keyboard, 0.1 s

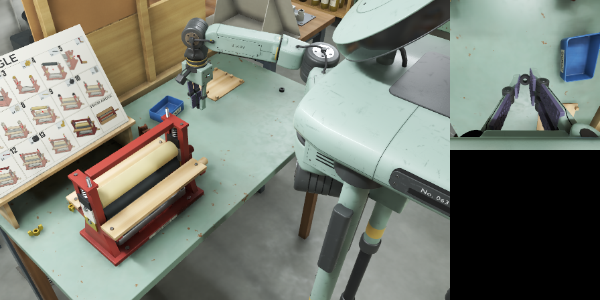R -83 829 1141, 0 100 1, -76 0 65, 17. Base. Camera 928, 0 67 74, 100 0 0

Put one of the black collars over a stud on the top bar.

> a4 r14 s17 x17
